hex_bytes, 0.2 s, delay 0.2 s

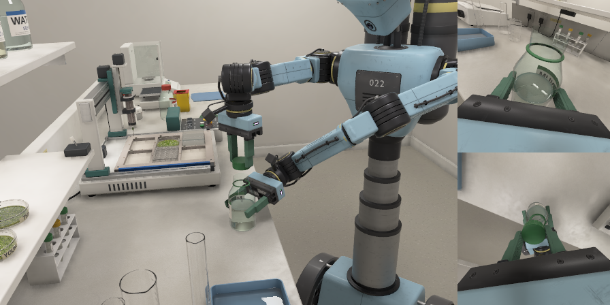R 11 411 1000, 0 100 0, -67 1 74, 45. L 0 549 1002, -73 26 -63, -65 1 76, 69. Camera 1459, -2 36 93, 100 5 0

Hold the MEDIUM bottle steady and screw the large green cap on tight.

7EC82C86A81480E7F7AEB7FF7FC7FC800800800759
